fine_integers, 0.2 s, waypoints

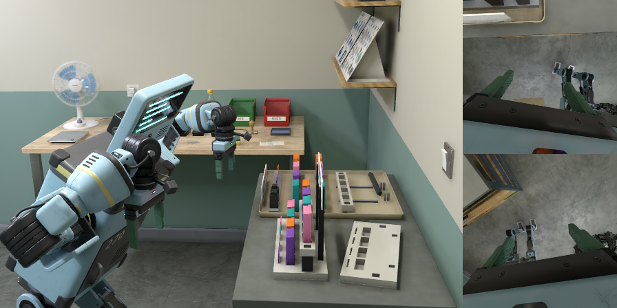R 380 -299 262, -1 -1 -100, 0 -100 1, 110. L 276 440 175, 0 0 -100, 0 -100 0, 102. Base. Camera 1061 -1406 833, -37 89 -28, 93 37 -3
38002,-29922,26192,31350,5,-79,11000,27643,43958,17500,-31413,-49,-3,10188,0,0,0

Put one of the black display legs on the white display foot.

38011,-29946,26182,31352,5,-80,11000,28057,44435,17320,-31397,-1044,1,6930,3,-10,0
